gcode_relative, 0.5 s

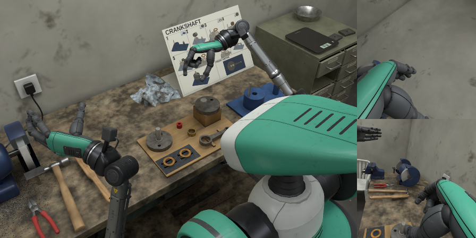R 559 -172 283, -18 59 -79, 58 71 40, 29, tips 15 16 125, 15 77 125, 6 43 74, -10 40 66, -22 39 60. L 507 304 422, 94 -30 17, -29 -95 -11, 96, tips 15 12 123, 21 -106 124, 4 -106 125, -13 -107 122, -28 -104 102. Base. Camera -171 461 938, 60 -46 -66, -63 -77 -3

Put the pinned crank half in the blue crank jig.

T1 G91 G1 X9.7 Y-13.4 Z-24.3 A-14.3 B-2.8 C13.9 S29.1
